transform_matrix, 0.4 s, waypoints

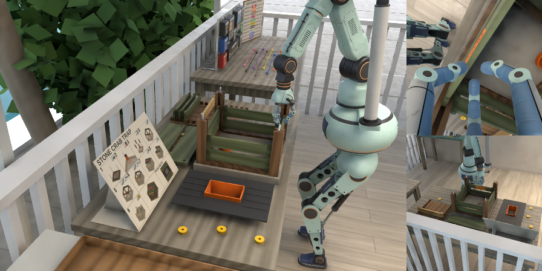R 274 246 217, -6 1 -100, 100 1 -6, 24, tips 0 -20 147, 17 10 146, -17 10 146. Base. Camera 203 1828 951, 23 -85 -47, -96 -27 3
matrix: -0.009 0.998 -0.056 0.274 1.000 0.010 0.010 0.246 0.010 -0.056 -0.998 0.217; gripper: 0.024; thumb: 0.000 -0.020 0.147; index: 0.017 0.010 0.146; middle: -0.017 0.010 0.146
base: 0.000 0.000 0.000

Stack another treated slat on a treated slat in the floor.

matrix: -0.009 0.998 -0.057 0.274 1.000 0.009 0.009 0.246 0.010 -0.057 -0.998 0.216; gripper: 0.023; thumb: 0.000 -0.020 0.146; index: 0.016 0.010 0.146; middle: -0.017 0.009 0.146
base: 0.016 -0.009 0.000
